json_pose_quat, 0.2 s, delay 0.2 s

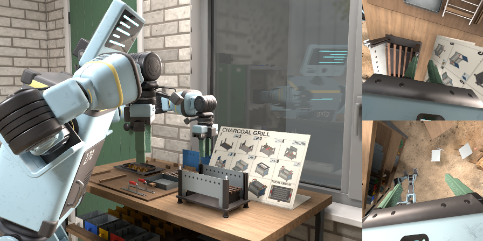R 330 -341 304, 1 0 -100, 0 -100 0, 110. L 501 278 176, 0 0 -100, 66 76 0, 28. Base. Camera 448 -1219 482, -3 99 -11, 100 3 0
{"right": {"position": [0.330, -0.341, 0.304], "rotation": [0.000, 1.000, 0.000, 0.004], "gripper": 0.110}, "left": {"position": [0.501, 0.278, 0.176], "rotation": [0.001, 0.350, 0.937, 0.001], "gripper": 0.028}, "base": [0.000, 0.000, 0.000]}

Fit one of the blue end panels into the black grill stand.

{"right": {"position": [0.330, -0.340, 0.305], "rotation": [0.001, 1.000, 0.000, 0.004]}, "left": {"position": [0.457, 0.367, 0.171], "rotation": [0.000, 0.350, 0.937, 0.001]}}
